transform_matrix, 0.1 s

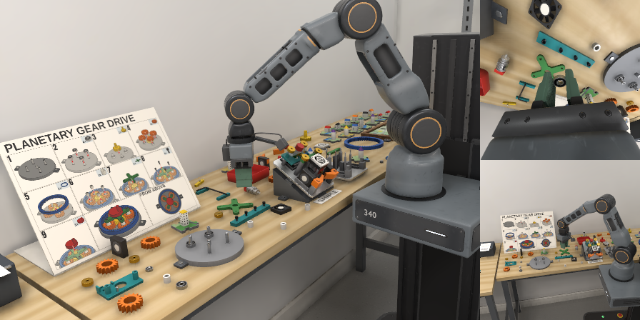R 405 -269 92, -1 0 -100, 71 70 -1, 21. Base. Camera 1126 551 482, -63 -72 -29, -74 67 -7
matrix: -0.704 0.710 -0.008 0.405 0.710 0.704 -0.001 -0.269 0.005 -0.007 -1.000 0.092; gripper: 0.021
base: 0.000 0.000 0.000

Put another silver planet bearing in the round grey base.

matrix: -0.705 0.709 -0.004 0.451 0.709 0.705 0.003 -0.239 0.004 -0.001 -1.000 0.091; gripper: 0.010
